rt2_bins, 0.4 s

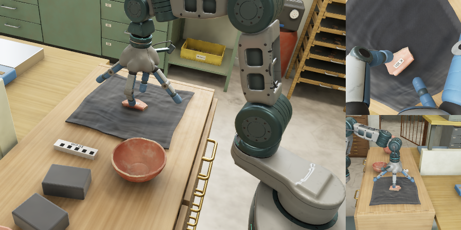R 562 -174 57, 0 1 -100, 5 100 1, 60, tips 0 -38 158, 124 0 138, 0 40 157, -124 0 138. Camera 312 588 578, 14 -79 -59, -96 -25 11

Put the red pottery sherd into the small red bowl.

0 129 127 125 128 129 126 163 128 125 129 128 128 127 128 131 130 128 128 127
